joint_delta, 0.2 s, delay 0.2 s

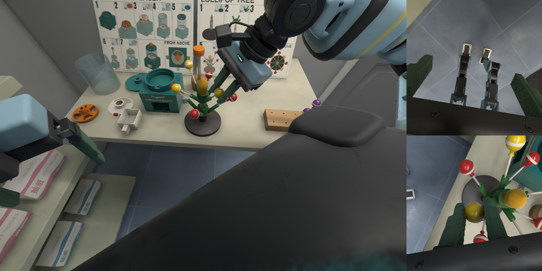R joints 117 74 -75 133 97 -74 -33, 414 -240 189, 29 36 -88, 95 1 32, 25. L joints 146 33 -97 122 -63 85 -94, 363 104 221, 0 0 -100, 0 -100 0, 110. Torso joints 418. Base. Camera 168 -39 455, 48 -31 -82, -54 -84 0

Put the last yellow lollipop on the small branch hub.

R500500500500500499500512 B500500500
